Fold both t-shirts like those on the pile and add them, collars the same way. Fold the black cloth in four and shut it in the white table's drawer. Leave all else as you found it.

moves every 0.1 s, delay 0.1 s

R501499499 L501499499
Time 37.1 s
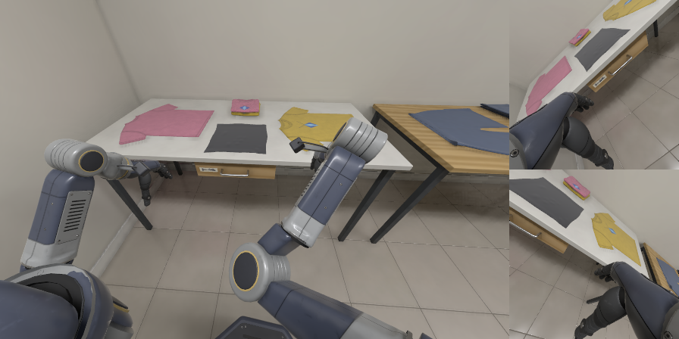C541 R546598344500600500518500598096t515488623i521606624m504606625r487607622l472604602e502595278 L421608343500600500482500402096t515512623i521394624m504394625r487393622l472396602e391611268 E510541

R501498499 L501497499
R501493499e500493500 L501492499e500493500
R501486499e500486500 L500486499e501487499
R501480499e500481500 L500481498e501481499
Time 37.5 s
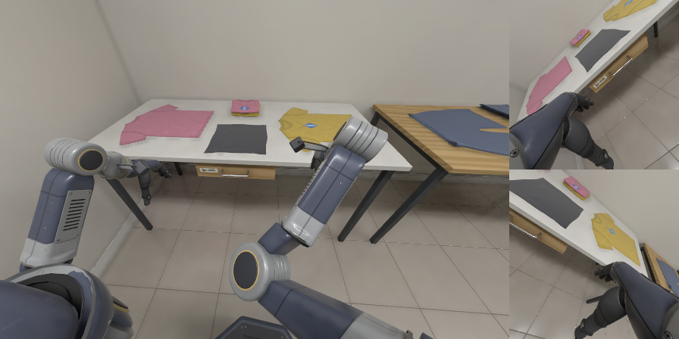C541 R546598344500600500518500598096t515488623i521606624m504606625r487607622l472604602e502596278 L421608343500600500482500402096t515512623i521394624m504394625r487393622l472396602e391611268 E510541

R501476498e500478501 L501476498e499478501
R500473499e500476502 L501472499e498475504
R500476499e500478501 L501475499e499477503
R501479499e500480500 L501479499e500480501
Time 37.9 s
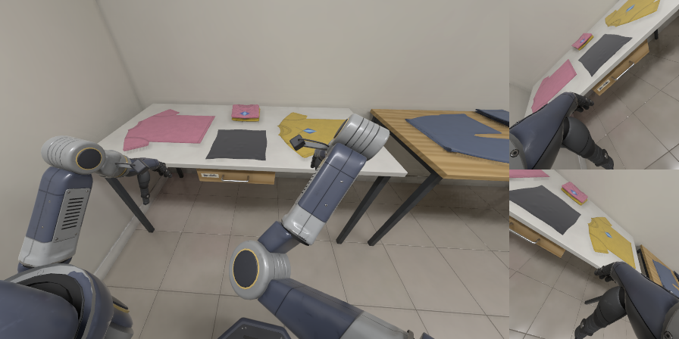C541 R546596345500600500518500598096t515488623i521606624m504606625r487607622l472604602e502595279 L420606343500600500482500402096t515512623i521394624m504394625r487393622l472396602e391611269 E510541

R501480498e500481500 L501480499e500481500
R501481499e500481500 L501480499e500481500
R501481499e500481500 L501480499e500481500
R501481499e500481500 L500480499e501481500
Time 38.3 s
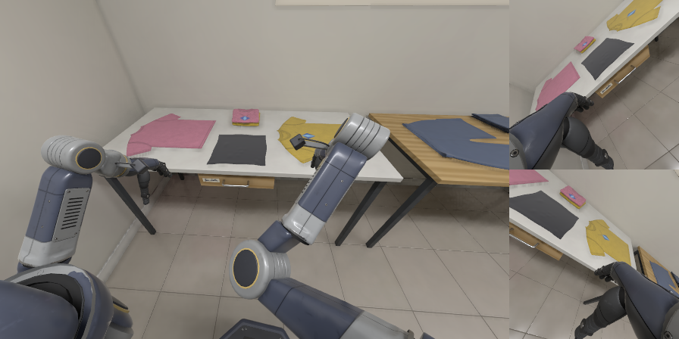C541 R546596345500600500518500598096t515488623i521606624m504606625r487607622l472604602e502594279 L421606343500600500482500402096t515512623i521394624m504394625r487393622l472396602e391609269 E510541

R501479498e500480500 L500479499e500480500
R501480498e500481500 L501480499e500480500
R501480499e500481500 L501480499e500481500
R501481499e500481500 L501480499e501481500
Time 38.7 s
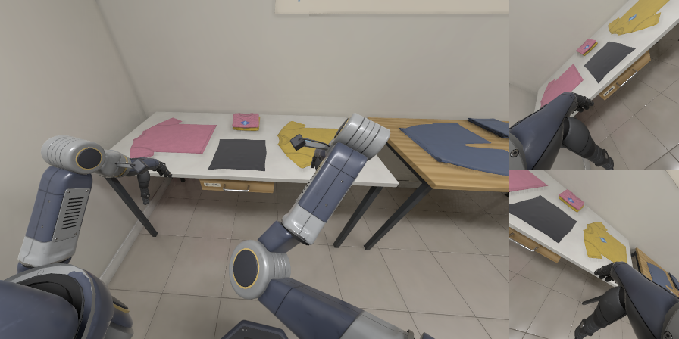C541 R546596344500600500518500598096t515488623i521606624m504606625r487607622l472604602e502595279 L421606343500600500482500402096t515512623i521394624m504394625r487393622l472396602e391610269 E510541

R501482499e500482499 L501481499e501482499
R500486499e500484497 L501485499e502484497
R500491499e500490498 L501491498e502490498
hold
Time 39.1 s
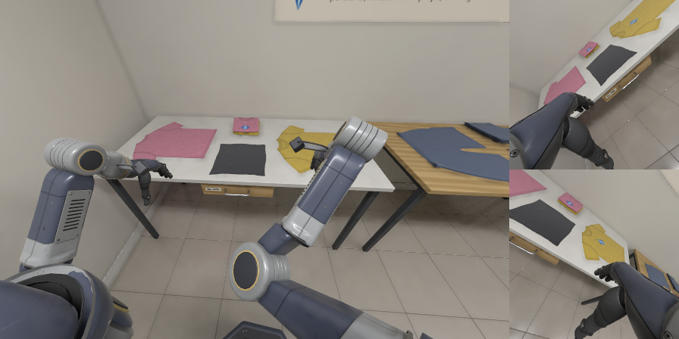C541 R546598344500600500518500598096t515488623i521606624m504606625r487607622l472604602e502596278 L421608343500600500482500402096t515512623i521394624m504394625r487393622l472396602e391611268 E510541

hold
R501499499
hold
hold
hold
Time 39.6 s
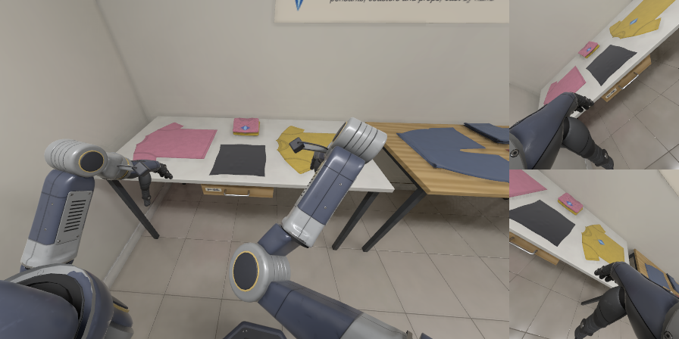C541 R546598344500600500518500598096t515488623i521606624m504606625r487607622l472604602e502595278 L421608343500600500482500402096t515512623i521394624m504394625r487393622l472396602e391611268 E510541

R502497499501500500500
R503494501502500499500
R504491503503500498500e503501503
R505487504505500498500e506503505
R506484504506500498500e508504506
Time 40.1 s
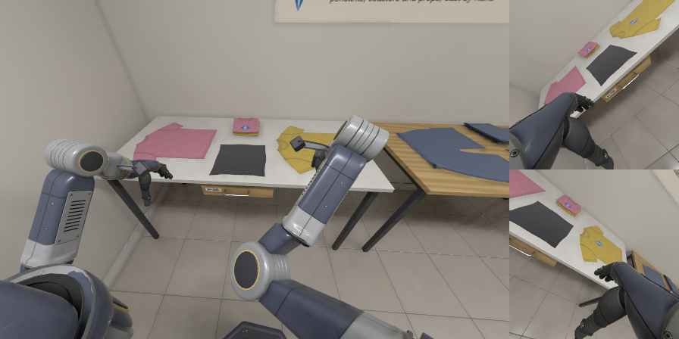C541 R548595346502600503518496598096t515488623i521606624m504606625r487607622l472604602e503595280 L421608343500600500482500402096t515512623i521394624m504394625r487393622l472396602e391611268 E510541

R506481505507501496500e509504506
R506477507508500495500e510505507
R507474507509500495500e513505509
R506472507510500494500e515505510
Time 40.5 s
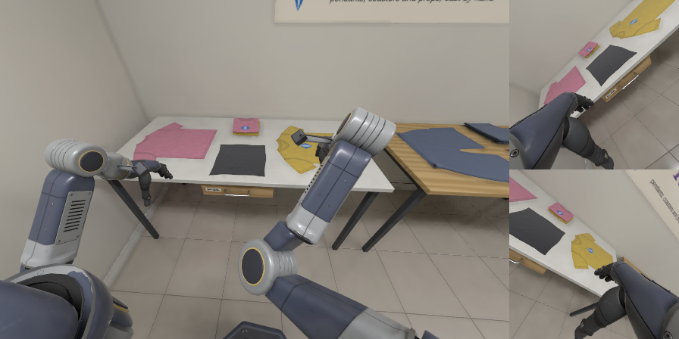C541 R550588349508599513518486597096t515488623i521606624m504606625r487607622l472604602e506597282 L421608343500600500482500402096t515512623i521394624m504394625r487393622l472396602e391611268 E510541

R505470506511499493500e516506510
R503468506512498492500e518506510
R501467505512498491500e520506510
R499467504511498490500e522506511
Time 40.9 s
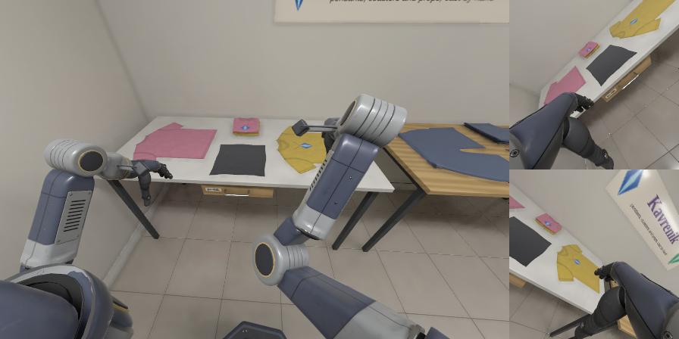C541 R552574353518594529514469594096t515488623i521606624m504606625r487607622l472604602e513599286 L421608343500600500482500402096t515512623i521394624m504394625r487393622l472396602e391611268 E510541

R496468504511497490500e524506511
R492470503511495489500e525507510
R488474502510495487500e528507509
R485478502509494487500e528507508
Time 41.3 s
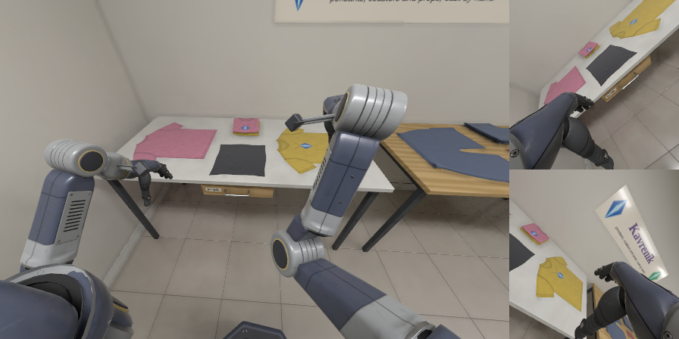C541 R550560356530584545503452588096t515488623i521606624m504606625r487607622l472604602e524601291 L421608343500600500482500402096t515512623i521394624m504394625r487393622l472396602e391611268 E510541

R482483502508493487500e529507506
R478488501507492486500e531507505
R476494500506492486500e532506505
R475501500504491487500e533505504
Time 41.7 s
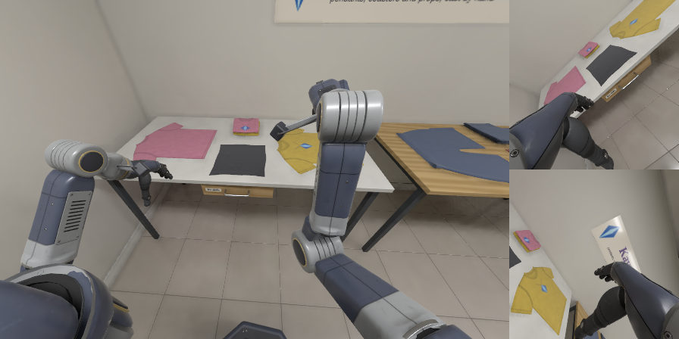C541 R542552358542570558483443580096t515488623i521606624m504606625r487607622l472604602e537605294 L421608343500600500482500402096t515512623i521394624m504394625r487393622l472396602e391611268 E510541

R474507500503491487500e533504502
R473515500501490487500e534503500
R474525499498490488500e534503499
R478533498496491489500e536502498
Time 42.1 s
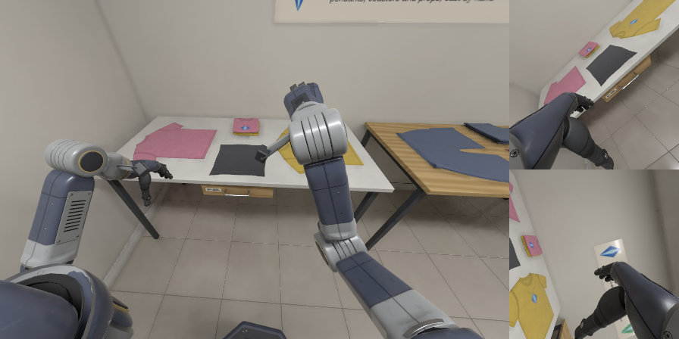C541 R530555359547557567460446574096t515488623i521606624m504606625r487607622l472604602e551606295 L421608343500600500482500402096t515512623i521394624m504394625r487393622l472396602e391611268 E510541

R488539498495492492500e540501495
R504539497493495498500e546499492
R521533495493499506500e548497489
R531528494493502511500e548496485 L501499499
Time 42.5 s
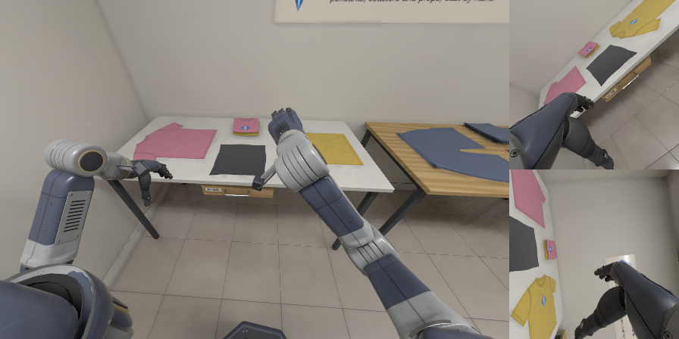C541 R525571358546557568447457573096t515488623i521606624m504606625r487607622l472604602e569607293 L421608343500600500482500402096t515512623i521394624m504394625r487393622l472396602e391611268 E510541

R534526491493504513500e546495482
R533526489493506513500e543494479
R532528486492506512500e539495476
R531529484490507512500e537495475
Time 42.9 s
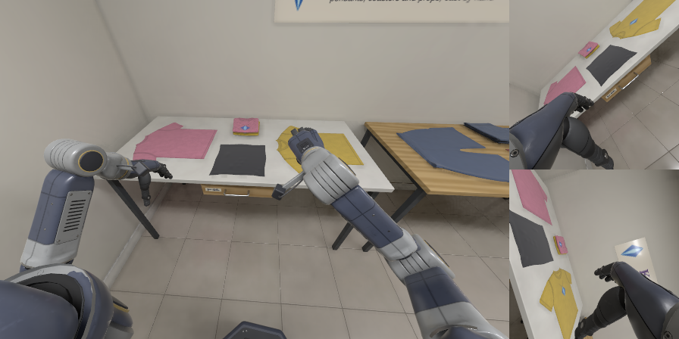C541 R538584355538571559459456580096t515488623i521606624m504606625r487607622l472604602e589605285 L420608343500600500482500402096t515512623i521394624m504394625r487393622l472396602e391611268 E510541

R530529481490507512500e533495473
R528529479490508512500e530494472
R526529478490509512500e527495471
R524527477490509512500e523496471
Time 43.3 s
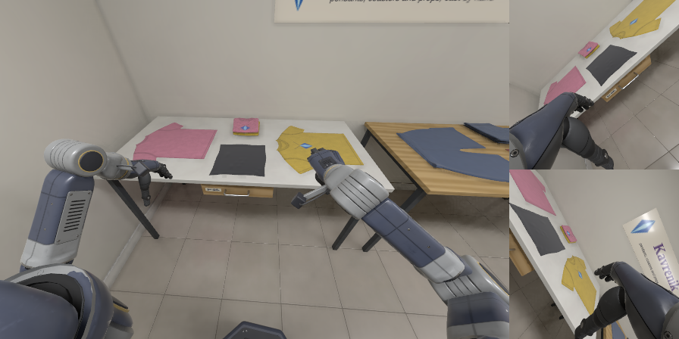C541 R550598347530585544476462589096t515488623i521606624m504606625r487607622l472604602e604603273 L420608343500600500482500402096t515512623i521394624m504394625r487393622l472396602e391611268 E510541

R521525476490509511500e520496472
R518524476491509510500e518496473
R516522476492509510500e515496474
R514519477492508510500e511497476
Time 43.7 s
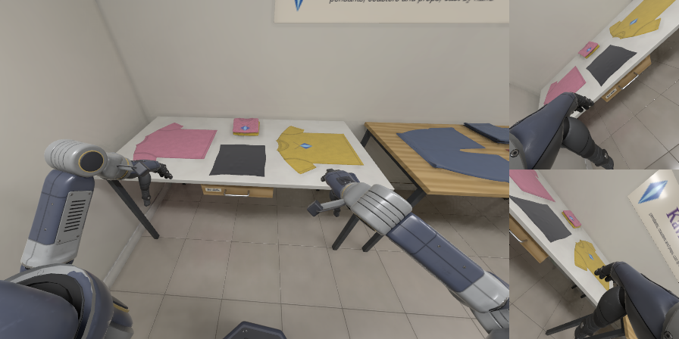C541 R559610336519594528494473596096t515488623i521606624m504606625r487607622l472604602e613602260 L420608343500600500482500402096t515512623i521394624m504394625r487393622l472396602e391611268 E510541

R512517479492508509500e510497478
R510515480493507507500e508496481
R508512482494506506500e506497483
R506510485495505506500e504498486
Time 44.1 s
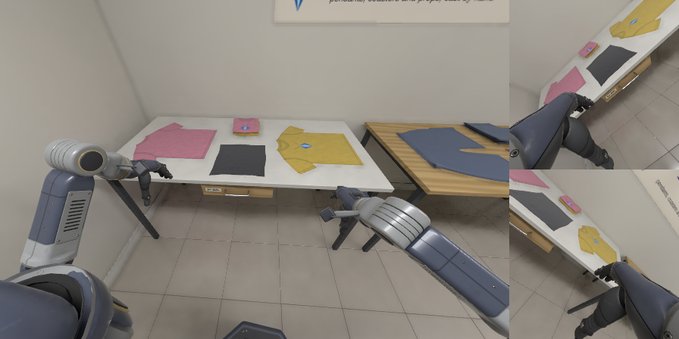C541 R565619325508599514510485598096t515488623i521606624m504606625r487607622l472604602e618600247 L420608343500600500482500402096t515512623i521394624m504394625r487393622l472396602e391611268 E510541

R504508488497505505500e503498489
R503506491497504503500e503498493
R502503494498502502500e501499496
R501501497
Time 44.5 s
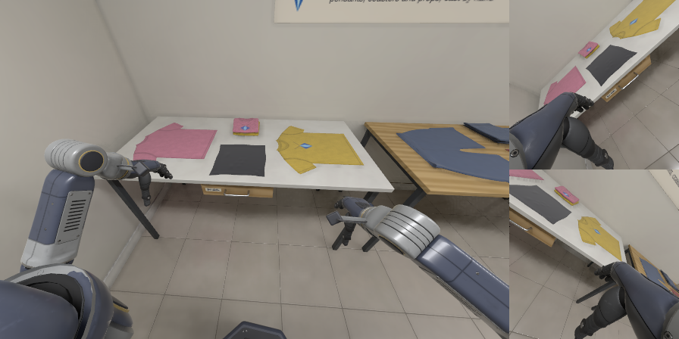C541 R566623321502600509517490598096t515488623i521606624m504606625r487607622l472604602e620600244 L420608343500600500482500402096t515512623i521394624m504394625r487393622l472396602e391611268 E510541

R500500498
hold
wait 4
R500499498
hold
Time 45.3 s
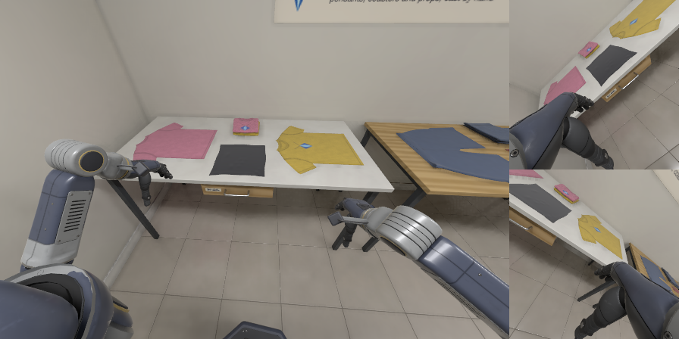C541 R566623320501600509518491598096t515488623i521606624m504606625r487607622l472604602e620600243 L420608343500600500482500402096t515512623i521394624m504394625r487393622l472396602e391611268 E510541

hold
hold
L508502498
L517504497501500500500
L526507495502500500500
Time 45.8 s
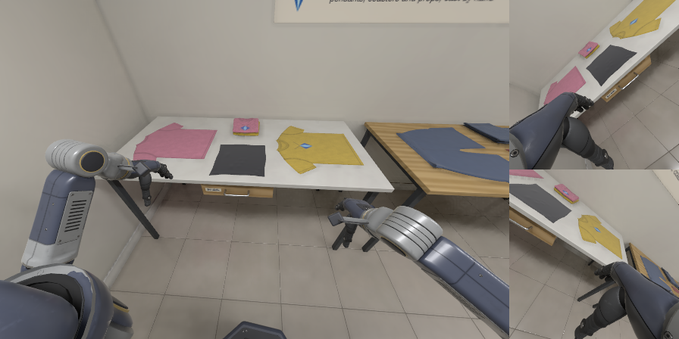C541 R566623320501600509518491598096t515488623i521606624m504606625r487607622l472604602e620600243 L422609343500600500482500402096t515512623i521394624m504394625r487393622l472396602e391611268 E510541

L533509494502500500500
L536510494502500500500
L536511494502500499500e510509506
L536511495502500499500e510508506
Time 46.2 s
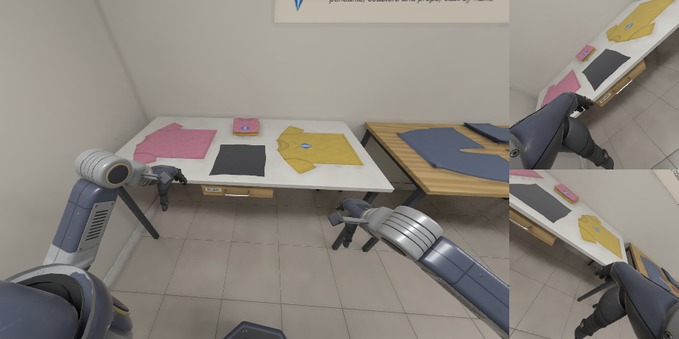C541 R566623320501600509518491598096t515488623i521606624m504606625r487607622l472604602e620600243 L435613342500600502482502402096t515512623i521394624m504394625r487393622l472396602e396616270 E510541

L536510495502500500500e511508509
L536510494502500500500e513508510
L536511494502500499500e513508510
L536511494502500499500
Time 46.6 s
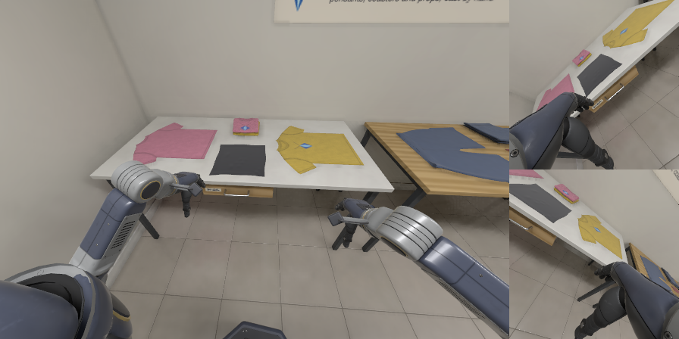C541 R566623320501600509518491598096t515488623i521606624m504606625r487607622l472604602e620600243 L453618339501600506483506402096t515512623i521394624m504394625r487393622l472396602e402620275 E510541

L534510494502500500500
L527508495502500500500
L519505497
L510503498
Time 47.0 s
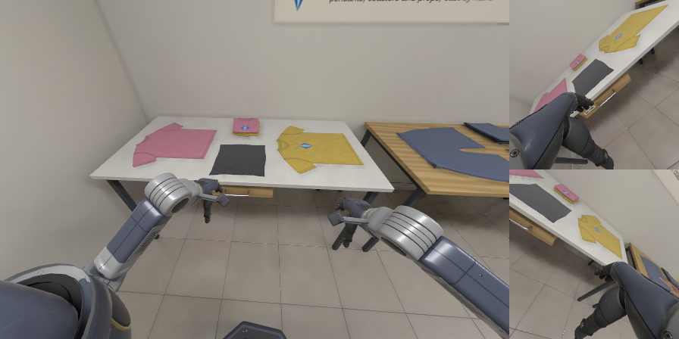C541 R566623320501600509518491598096t515488623i521606624m504606625r487607622l472604602e619600243 L465622338501600508483508402096t515512623i521394624m504394625r487393622l472396602e406622278 E510541

L503501498
hold
hold
hold
hold
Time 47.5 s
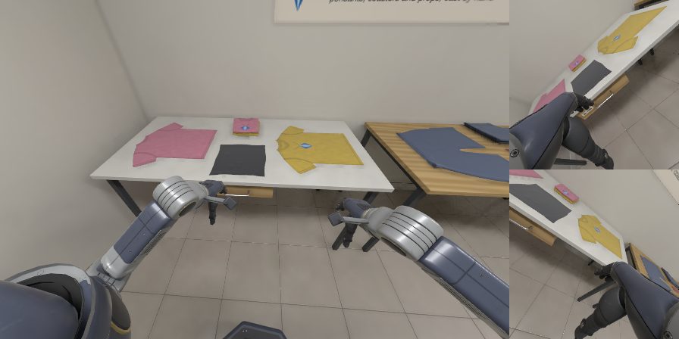C541 R566623320501600509518491598096t515488623i521606624m504606625r487607622l472604602e620600243 L468623337501600509483509402096t515512623i521394624m504394625r487393622l472396602e408622280 E510541

hold
L499499499
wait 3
B501501500
B503505501
B507511501
B511517502
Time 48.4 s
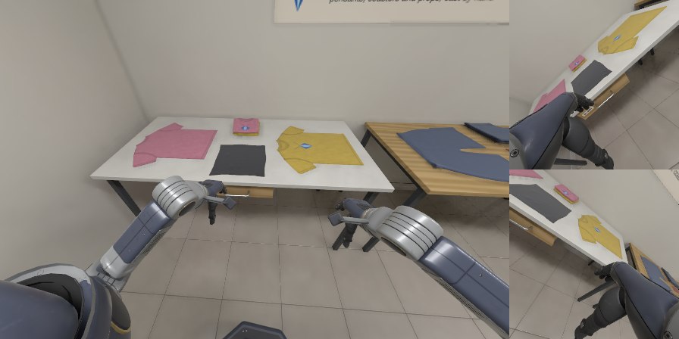C541 R566623320501600509518491598096t515488623i521606624m504606625r487607622l472604602e619600244 L468622338501600509483509402096t515512623i521394624m504394625r487393622l472396602e407622280 E510541

B515523502
B518528503
B521533503
B524538504
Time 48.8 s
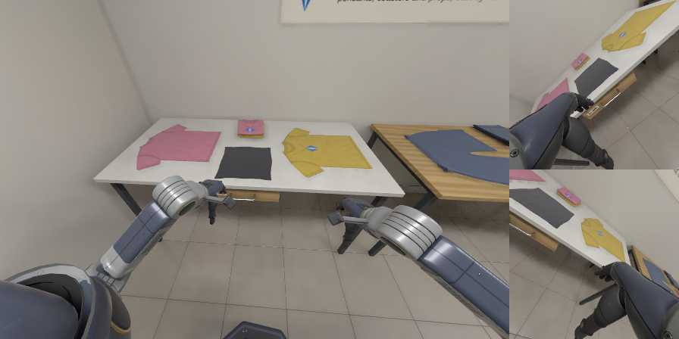C541 R566623320501600509518491598096t515488623i521606624m504606625r487607622l472604602e619600244 L467623338501600509483509402096t515512623i521394624m504394625r487393622l472396602e407622280 E510541

R499499499 B527542504
B529546505
B531550505
B533553506
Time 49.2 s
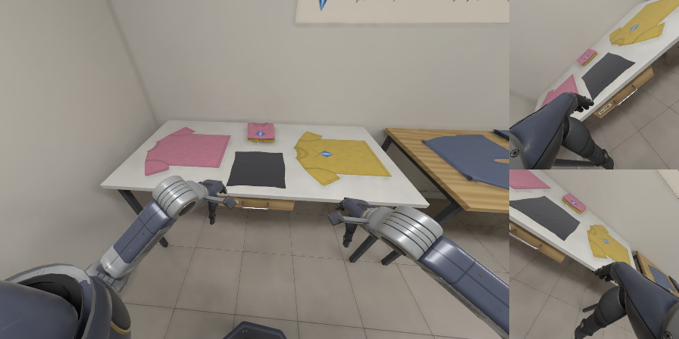C541 R566623320501600509518491598096t515488623i521606624m504606625r487607622l472604602e619600244 L468622338501600509483509402096t515512623i521394624m504394625r487393622l472396602e407622280 E510541

B535555506
B537557506
B538559506
B538560506
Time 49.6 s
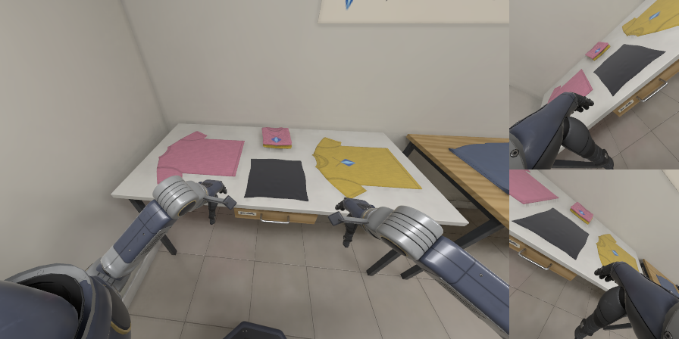C541 R566623320501600509518491598096t515488623i521606624m504606625r487607622l472604602e619600243 L468622338501600509483509402096t515512623i521394624m504394625r487393622l472396602e407622280 E510541

B538561506
B538560506
B538559507
B537558507
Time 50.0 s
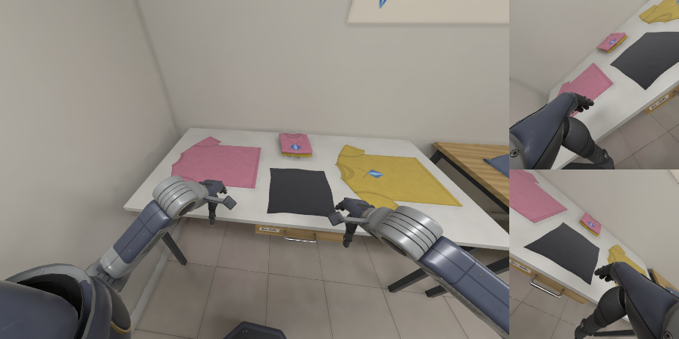C541 R566623320501600509518491598096t515488623i521606624m504606625r487607622l472604602e620600243 L468623337501600509483509402096t515512623i521394624m504394625r487393622l472396602e408622280 E510541

B536557506
B534554505
B532551505
B530548505
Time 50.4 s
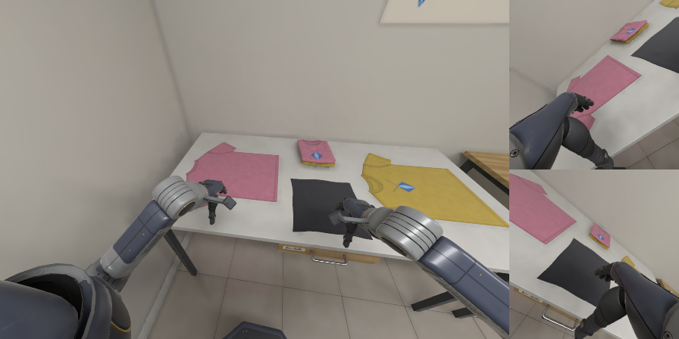C541 R566623320502600508518491598096t515488623i521606624m504606625r487607622l472604602e620600243 L468623337501600508483509402096t515512623i521394624m504394625r487393622l472396602e408622279 E510541

B528544505
B526540504
B523535503
B519530503
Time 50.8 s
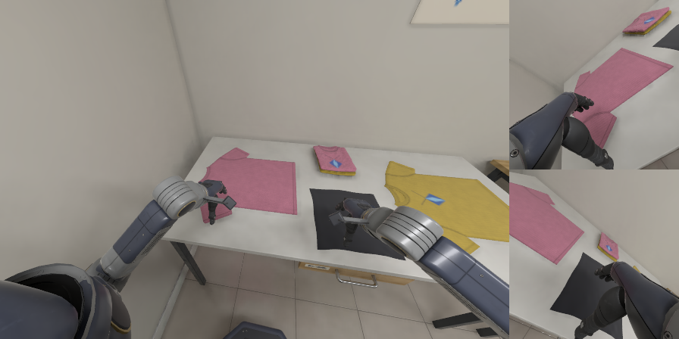C541 R566623320502600509518491598096t515488623i521606624m504606625r487607622l472604602e620600243 L468623337501600509483509402096t515512623i521394624m504394625r487393622l472396602e408622279 E510541

B515525503
B512519502
B509514501
B506508501
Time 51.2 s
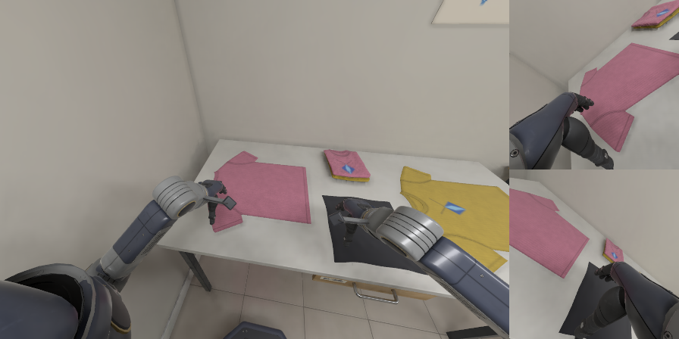C541 R566623320502600509518491598096t515488623i521606624m504606625r487607622l472604602e620600243 L468623337501600508483509402096t515512623i521394624m504394625r487393622l472396602e408622279 E510541

hold
hold
hold
hold
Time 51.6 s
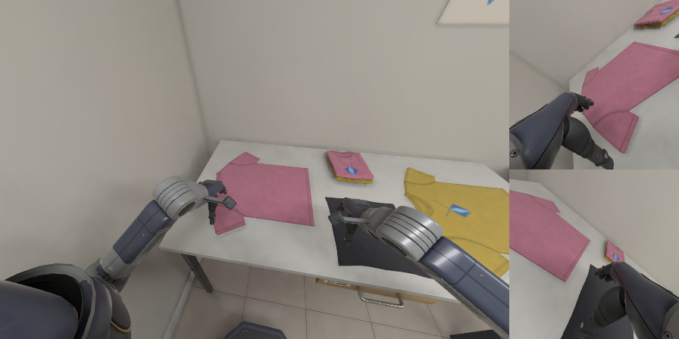C541 R566623320502600509518491598096t515488623i521606624m504606625r487607622l472604602e620600243 L468623337501600508483509402096t515512623i521394624m504394625r487393622l472396602e408622279 E510541

hold
hold
E493512
E480536
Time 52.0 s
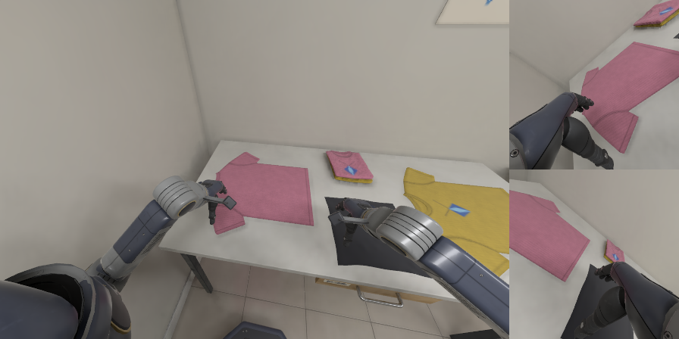C541 R566623320501600509517491598096t515488623i521606624m504606625r487607622l472604602e620600243 L468623337501600509483509402096t515512623i521394624m504394625r487393622l472396602e408622279 E510541

E467561
E461571
E467559
hold
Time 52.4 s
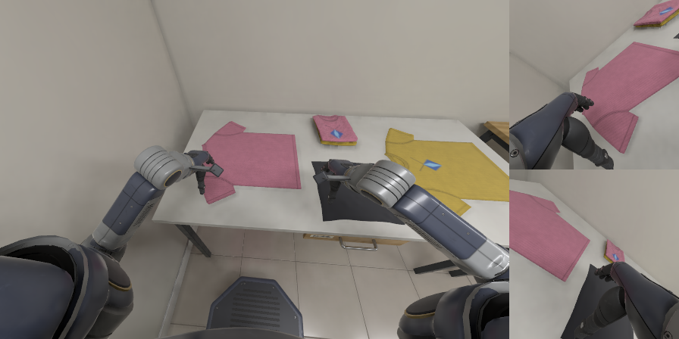C553 R555618329500600509506491599096t515488623i521606624m504606625r487607622l472604602e617595258 L455618335500600509494509401096t515512623i521394624m504394625r487393622l472396602e402618270 E504553

hold
hold
hold
hold
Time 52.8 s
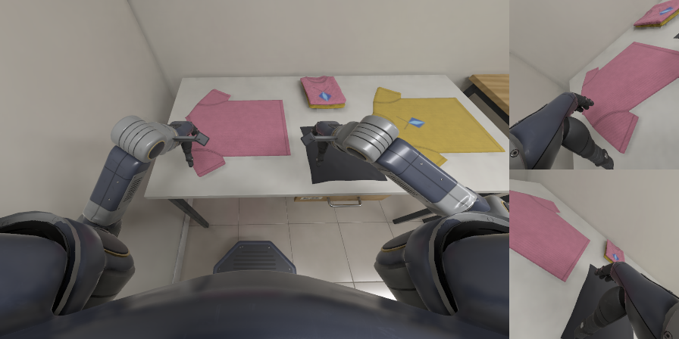C560 R548616334500600509499491600096t515488623i521606624m504606625r487607622l472604602e615593268 L448616333500600509501509400096t515512623i521394624m504394625r487393622l472396602e400616265 E500560

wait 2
R498502501t500508501i500492501m500492500r500492500l500494503 L500502499t500492501i500508501m500508500r500508500l500506503
R496506504t500512501i500488501m500488500r500488500l500491505 L499506499t500489501i500512501m500512500r500512500l500509505
R493510508499500500500t500512501i500487501m500488500r500488500 L499510500499500500500t500488501i500513501m500512500r500512500
R492512510t500512500i500489500m500488500r500488500l501494503 L499513500t500488500i500511500m500512500r500512500l501506503
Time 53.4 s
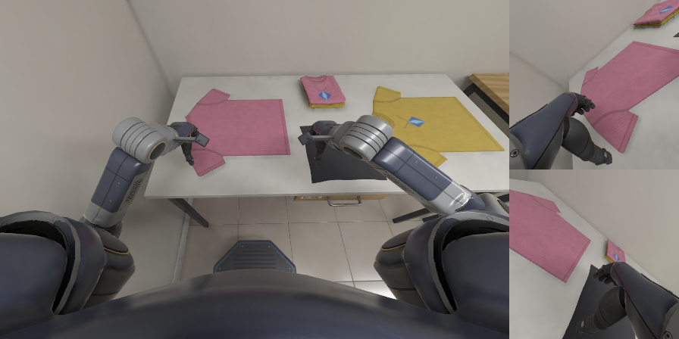C560 R547618335500600508499492600084t515497624i521595626m504597625r488597622l472598606e614594269 L448618333499600508501508400084t515503624i521405625m504403625r488403622l472402606e400617263 E500560

R491513510499500500500t500512500i500489500m500488500r500488500l501491503 L498514500499500500500t500488500i500511500m500512500r500512500l501509503
R491514510499500500500t500512500i500490500m500488500r500488500l500490502 L498513500499500500500t500488500i500510500m500512500r500512500l500510502
R490514510t500512500i500489500m500488500r500488500l500489501 L499513500499500500500t500488500i500511500m500512500r500512500l500511501
R491513511499500500500t500511500i500489500m500488500r500489500l500488500 L499514500499500500500t500489500i500511500m500512500r500512500l500512500
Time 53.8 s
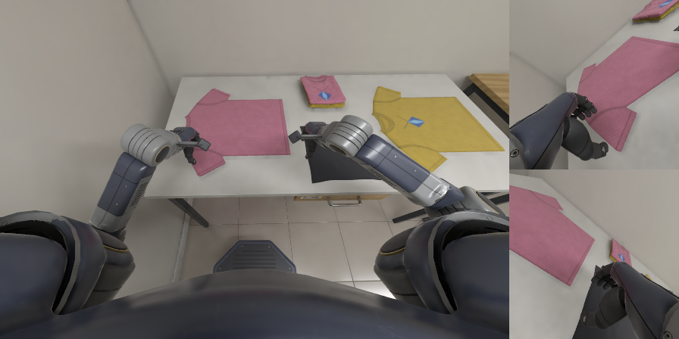C560 R543624340500600506499494600056t515512624i521582626m504582625r488582622l472586609e611596273 L448624333500600506501506400056t515489624i521418626m504418625r488418622l472414609e402619259 E500560

R491513511t500501500i500498500m500499500r500494500l500493500 L498514500499499500500t500491500i500505500m500505500r500505500l500510500
R491513511t501512498i500493499m500496499r500496500l500494500e493501510 L499514500t500498500i500504500m500504500r500504500l500505500
R491514510499499500500t500503500i500497500m500497500 L499513500499500500500t500498500l500502500e501502492
R492513510i500497500 L499513500t500496499i500505499m500503499
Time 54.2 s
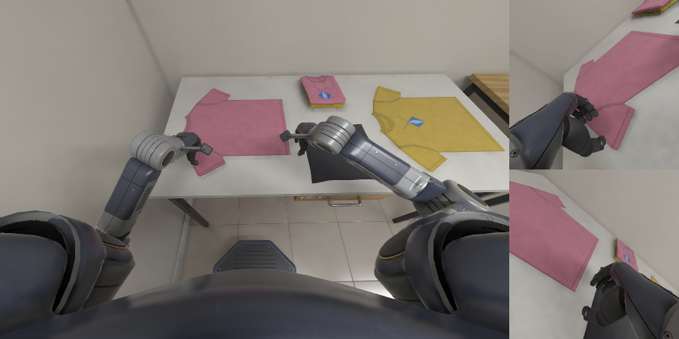C560 R539631345500600505499495600037t516522624i521573625m504575625r488574622l472576609e607598278 L447631333500600505502505400038t515480625i521426626m504427625r488426622l472425609e404622254 E500560

R491513510499500500500t500509499i500494499m500497500 L498513500499500500500t500498500i500501500m500501500
R491513511t500499500i500500499m500499500 L499514500
R491513511499500500500i500501500 L499514500499500500500
R491514510m500501500 L499513500499500500500
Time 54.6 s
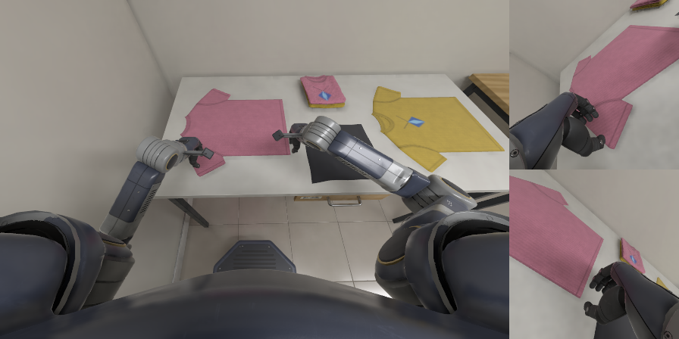C560 R535637350500600503498497600030t515526624i521570625m504571625r488573622l472575609e604599282 L447637334500600503502503400035t515478624i521428626m504428625r488427622l472425609e406624251 E500560

R491513510 L499513500499500500500
R491513511499500500500 L499514500499499499500
R491513511 L499514500
R491513510 L498513500499500500500
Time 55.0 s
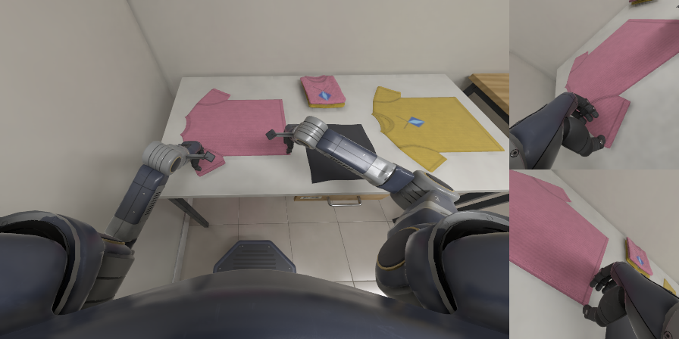C560 R531643355500600501498499600036t515522624i521572625m504572625r488573622l472575609e599601286 L446643334500600501502501400035t515478624i521428626m504428625r488427622l472425609e408625248 E500560

R493510508500500500500 L499510500
R495507505e495498507 L499507500
R498503502500500500500e498498504
L500500499500500500500
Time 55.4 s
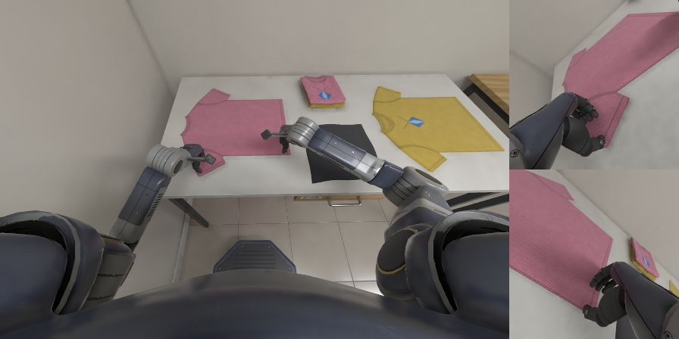C560 R528647359500600500498500600036t515522624i521572625m504572625r488573622l472575609e596601289 L446647334500600500502500400035t515478624i521428626m504428625r488427622l472425609e409626245 E500560

hold
hold
R500500499 L500500499
R500502500 L500502499
R500505502 L501505499
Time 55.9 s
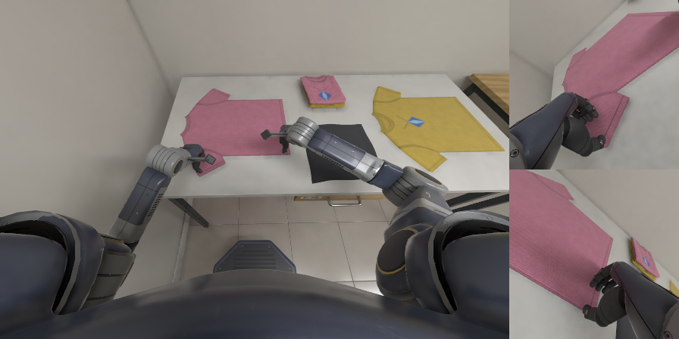C560 R528648359500600500498500600036t515522624i521572625m504572625r488573622l472575609e595601289 L446647334500600500502500400035t515478624i521428626m504428625r488427622l472425609e409626245 E500560

R501507503 L501507499
R501508503 L500507500
R502507503
R501505502500499501500
